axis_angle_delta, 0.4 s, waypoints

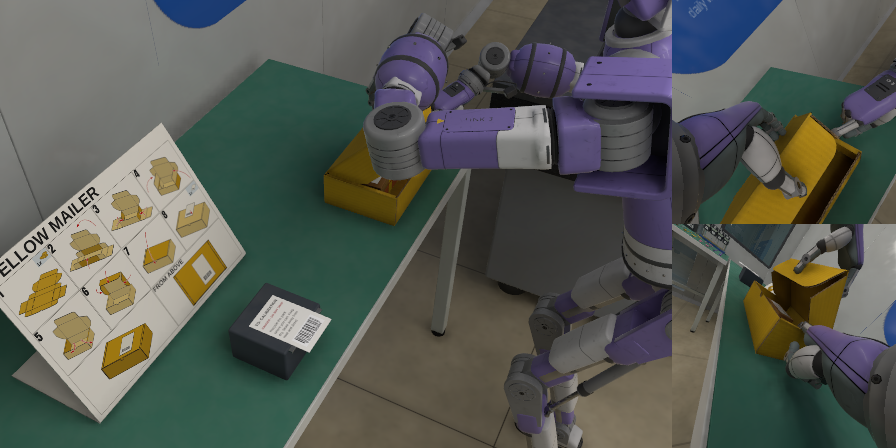R 446 -180 810, 19 31 -93, 47 80 37, 0, tips 26 84 87, 24 148 91, 5 40 64, -10 38 59. L 485 -55 954, -11 5 -99, -90 41 12, 78, tips 18 3 124, 21 -90 125, 4 -90 125, -12 -90 121. Base. Camera 25 1116 1821, 33 -64 -69, -89 -46 -1

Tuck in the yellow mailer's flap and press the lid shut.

right position: 0.0 -0.3 -0.7; rotation: -0.61 0.70 -0.36 1.7; thumb: 0.1 0.0 0.0; index: 0.8 -1.0 1.1; middle: 0.0 0.0 0.0; ring: 0.0 0.0 0.0
left position: -1.1 0.0 2.1; rotation: -0.41 -0.91 0.01 6.2; gripper: 6.4; thumb: -0.3 -1.2 0.1; index: 0.0 0.4 0.0; middle: 0.0 0.2 0.0; ring: 0.0 0.6 0.0
base: 0.0 0.0 0.0
